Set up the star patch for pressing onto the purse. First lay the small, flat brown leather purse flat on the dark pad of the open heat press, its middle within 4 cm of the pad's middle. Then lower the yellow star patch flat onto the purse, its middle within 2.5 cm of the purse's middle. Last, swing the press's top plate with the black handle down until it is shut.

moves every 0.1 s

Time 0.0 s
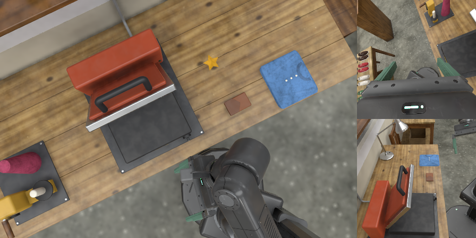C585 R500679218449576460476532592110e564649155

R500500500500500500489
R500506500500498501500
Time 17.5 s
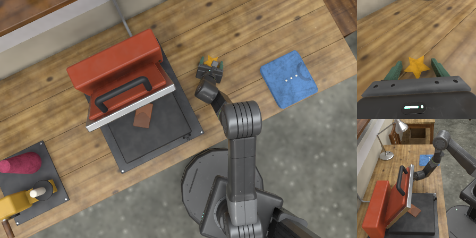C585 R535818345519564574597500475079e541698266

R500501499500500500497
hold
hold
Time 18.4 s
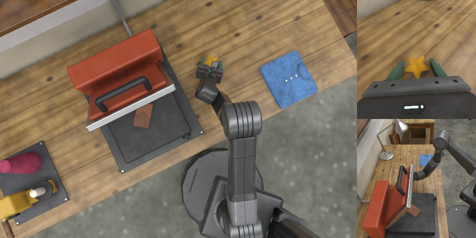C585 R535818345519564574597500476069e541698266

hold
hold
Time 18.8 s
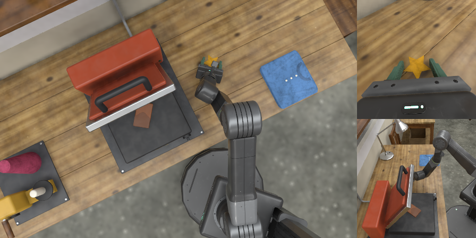C585 R535818345519564574597500475068e541698266

hold
R501493500
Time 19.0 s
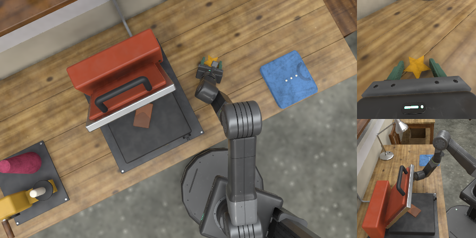C585 R535818345519564574597500475068e541698266

R500485499
R497475495
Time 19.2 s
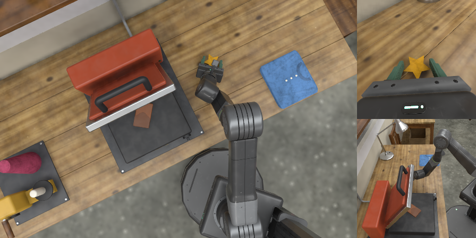C585 R535815345519565574597500475068e541696264

R491471488500501500500
R483470478
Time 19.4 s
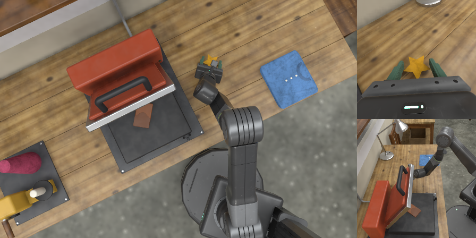C585 R532808342519565574597500475068e540691261

R476472469500502500500
R472475463
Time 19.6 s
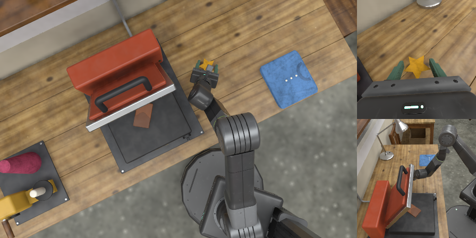C585 R526802335520565574596500473068e536685255

R470479461500502500500
R470481461500502500500
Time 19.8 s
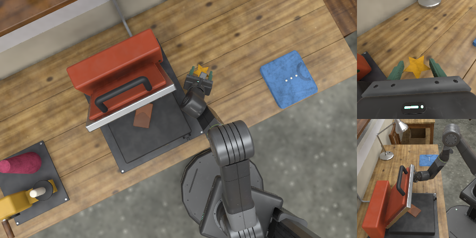C585 R520798326521565573596500472068e530680249

R469482461500502500500
R468484460500502499500
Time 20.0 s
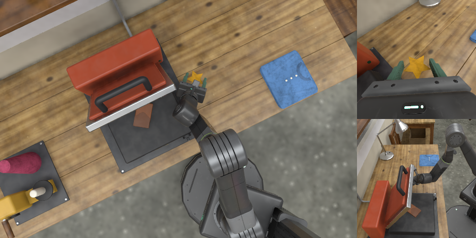C585 R513794318522565573596500471068e525676243

R467486461
R464489463500501500500
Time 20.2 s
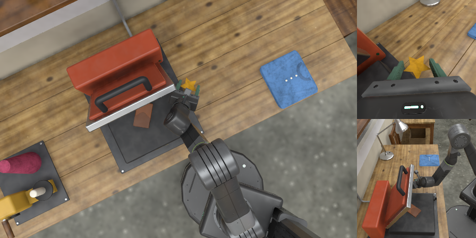C585 R506792310523564573596500470068e519673237

R461490465
R458492468
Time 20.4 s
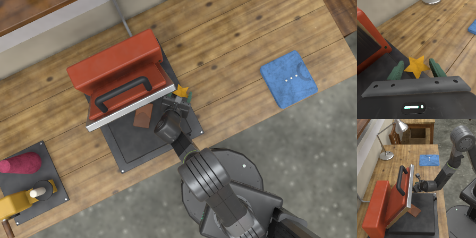C585 R497790303523565573595500470068e513672231

R456493471
R455496473
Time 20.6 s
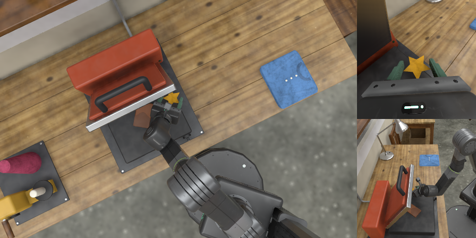C585 R487789297523565573595500470068e506672225

R454498474
R454499475
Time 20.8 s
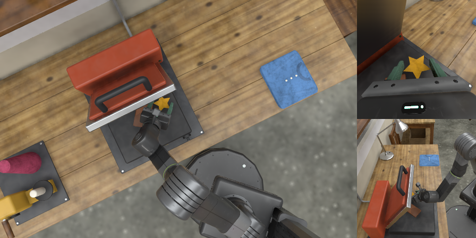C585 R477789292523565573595500470069e500673220

R456500475
R462502478
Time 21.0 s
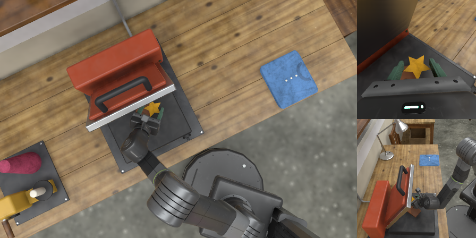C585 R468789286523565573595500470069e494674215

R468503482
R477503487
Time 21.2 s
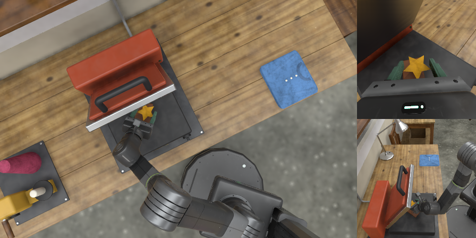C585 R461790283523565573595500470069e490676212

R484503491
R492501495
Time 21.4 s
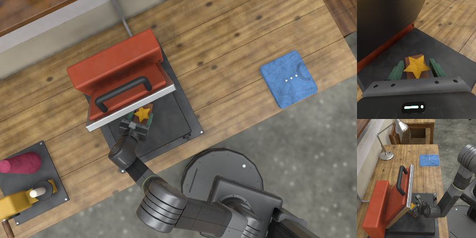C585 R458790282523564573595500470069e487677211

R498500498
hold
hold
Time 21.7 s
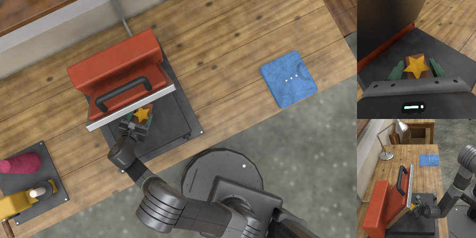C585 R458791281523565573595500470069e487678211

hold
R500506499
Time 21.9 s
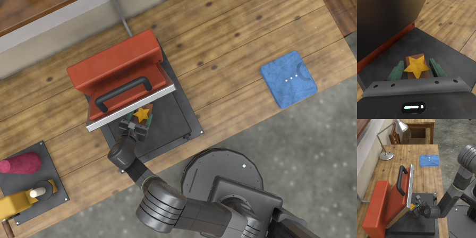C585 R458791281523565573595500470069e487678211

R500513499
R500515500500501500500
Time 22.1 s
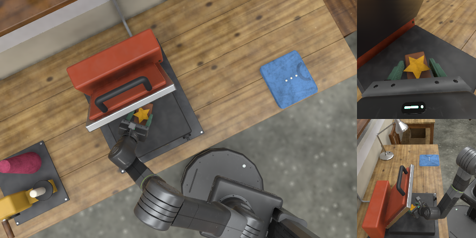C585 R458794281523565573595500470069e485680211

R501512500
R501509499
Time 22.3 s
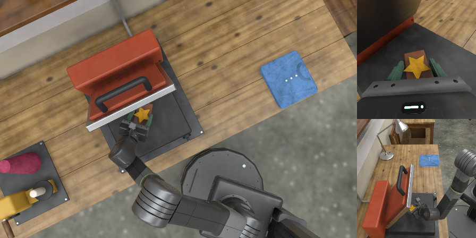C585 R458797282524565573595500469069e483681212

R501506499
R501503500
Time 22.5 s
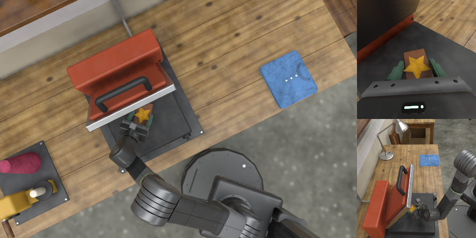C585 R458798282524565573595500469069e483682213

hold
hold
R501500499500500500512
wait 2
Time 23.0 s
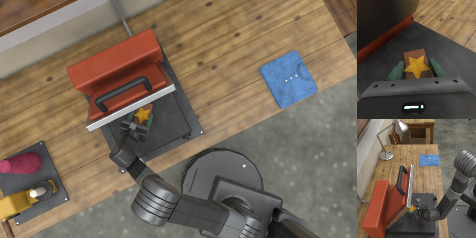C585 R458798282524564573595500469069e483683213

hold
hold
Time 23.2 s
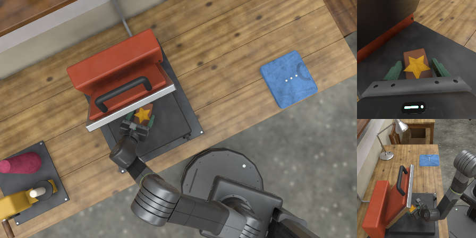C585 R458798281524565573595500469081e483683213

hold
R501494500
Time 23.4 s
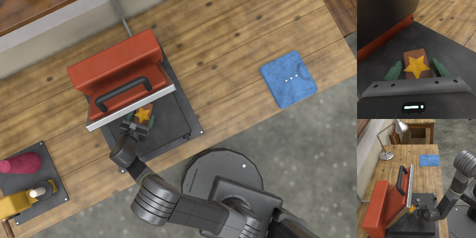C585 R458798281524565573595500469081e483683213

R501484500
R502472497501500501500
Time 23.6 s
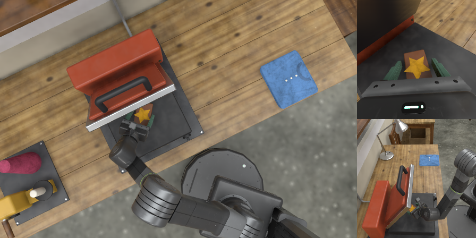C585 R458795282524565573595500469081e484681212

R503464491502502503500
R505458485503504506500
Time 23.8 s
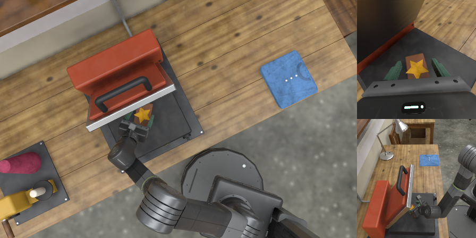C585 R458788280523564573595502468081e488676209

R507454480504505508500
R509452477505506509500
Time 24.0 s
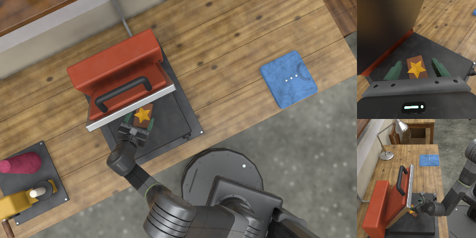C585 R459778276522563574593509465081e494669204

R510451476505506510500
R510452476504506511500
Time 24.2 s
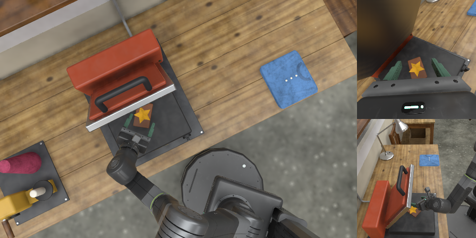C585 R461768271520562576591517461081e501663197

R510453476504506512500
R510453477504506512500
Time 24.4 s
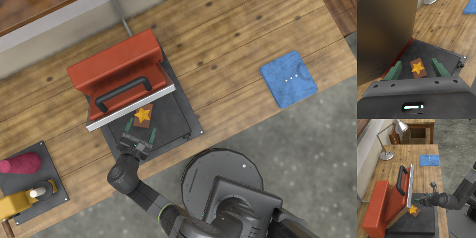C585 R463758266518562577587526458081e510657191

R510452478504506513500
R508450480503506514500
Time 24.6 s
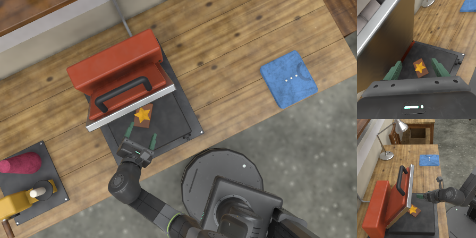C585 R465747261515561578582536456081e519653186

R506449485503507515500
R502448493503507516500
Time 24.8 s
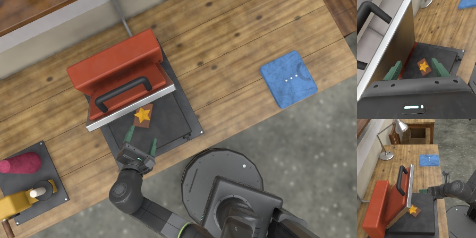C585 R467736258512561578575546453081e528650182

R498449501502507516500
R493452512502508516500
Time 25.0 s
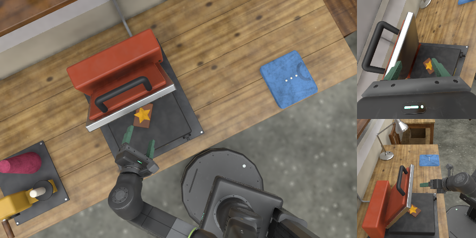C585 R466725257509561579567555450081e535649180

R488457524501508516500
R483464533500508515500
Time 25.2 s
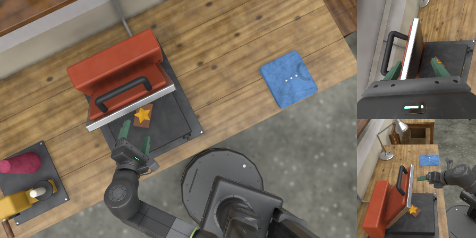C585 R464716262506561579556563446081e537648180

R481471538499508514500
R480479538498507513500
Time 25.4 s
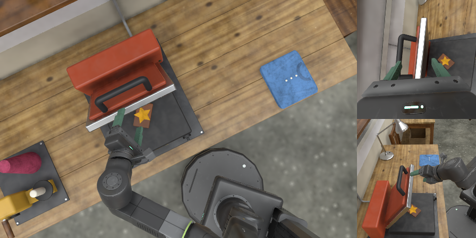C585 R460709270505563578546568443081e534649182

R482487535498506511500
R486492529499504509500
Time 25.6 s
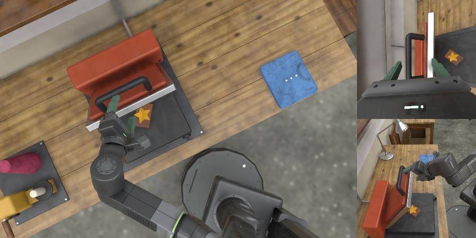C585 R455707278503565576537570439081e529650186

R491495521499503506500
R495497512500502504500
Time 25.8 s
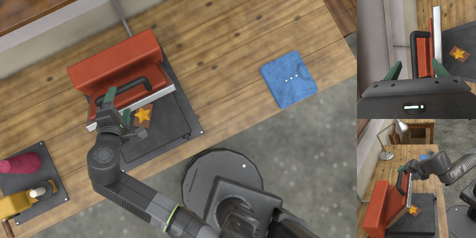C585 R453706283501566576532571438081e526651188

hold
R500499500
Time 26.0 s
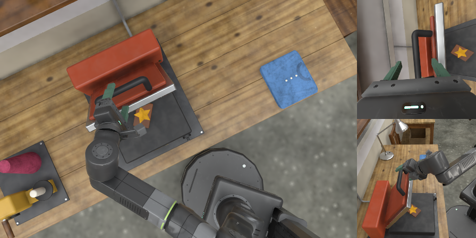C585 R452706285501565576530572437081e525652189

hold
hold
hold
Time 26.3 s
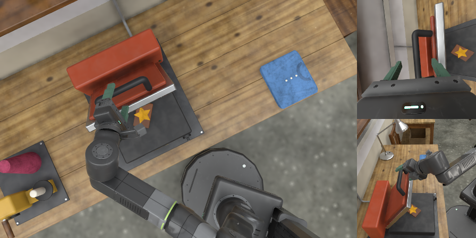C585 R452705285501565576531572438081e525652189

R501506507500500500469
R501513515
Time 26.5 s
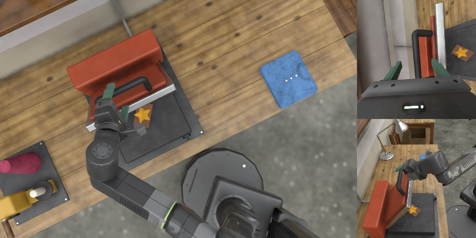C585 R452706286501565576530572438081e525652190

R501518521
R501518521
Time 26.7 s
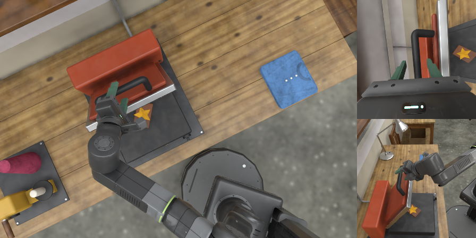C585 R452710290501565576531572438049e523653192

R501515517500499500500
R502511512
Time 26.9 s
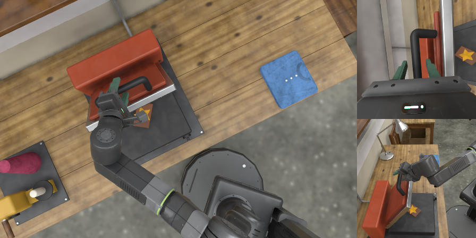C585 R452714295501565576531572438050e521654195

R502505506
hold
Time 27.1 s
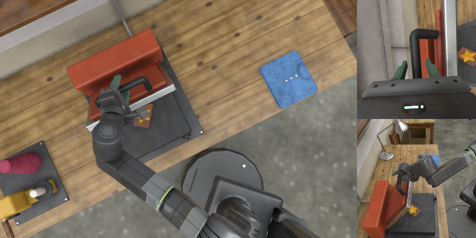C585 R453716296501565576531572438050e520654196

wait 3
R501499499500500500468
hold
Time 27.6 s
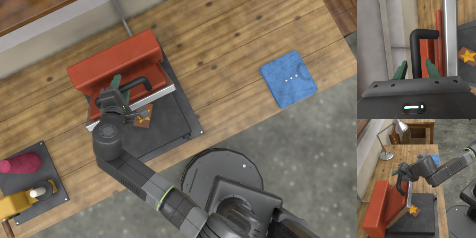C585 R453716296501565576531572438050e520654196

hold
hold
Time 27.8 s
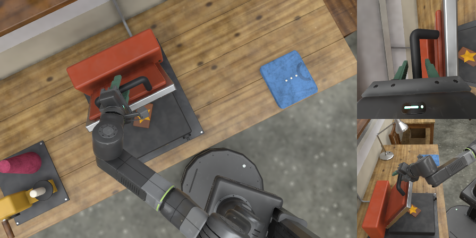C585 R453716296501565576531572438035e520654196

hold
hold
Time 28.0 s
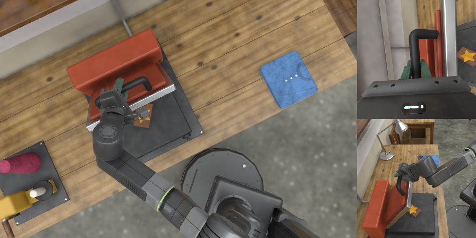C585 R453716296501566575531572437022e520654196

R500499499
R502500495
R505503489501500500494
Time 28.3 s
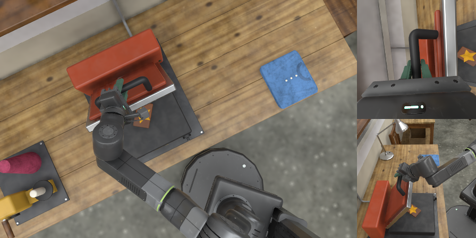C585 R453716296501566576531572437022e520654195

R509507481501500501500
R512511475501500500500
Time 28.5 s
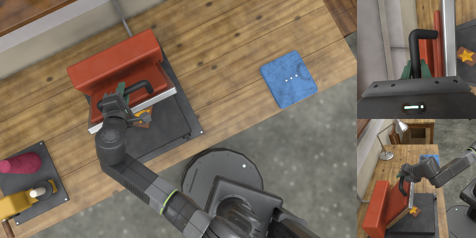C585 R454717293500565576530573438022e523653193

R515515471501500500500
R516519467501500500500
